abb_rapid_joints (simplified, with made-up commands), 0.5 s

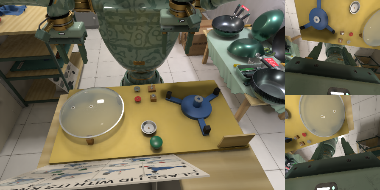R joints 127 49 -94 121 -107 115 -148, 417 -190 228, -1 0 -100, 4 -100 0, 54. L joints 136 41 -96 123 155 -109 118, 386 144 254, 0 0 -100, 5 -100 0, 64. Torso joints 235. Base. Camera 885 71 573, -67 -5 -74, -6 100 -2
T_ROB_R: MoveAbsJ [126.9,48.5,-93.8,121.1,-106.7,115.4,-147.7], v10, fine, tool0;
T_ROB_R: g_MoveTo 53.5;
T_ROB_L: MoveAbsJ [135.5,40.7,-96.3,122.8,154.5,-109.5,118.4], v10, fine, tool0;
T_ROB_L: g_MoveTo 63.9;
Set_torso [235.1];
Set_base [0.0,0.0,0.0];

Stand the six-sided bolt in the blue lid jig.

T_ROB_R: MoveAbsJ [121.4,53.7,-102.1,109.3,-113.3,108.3,-166.9], v300, fine, tool0;
T_ROB_R: g_MoveTo 8.3;
T_ROB_L: MoveAbsJ [124.5,30.2,-99.8,130.4,134.0,-94.9,132.9], v300, fine, tool0;
T_ROB_L: g_MoveTo 24.9;
Set_base [0.1,-0.1,0.0];
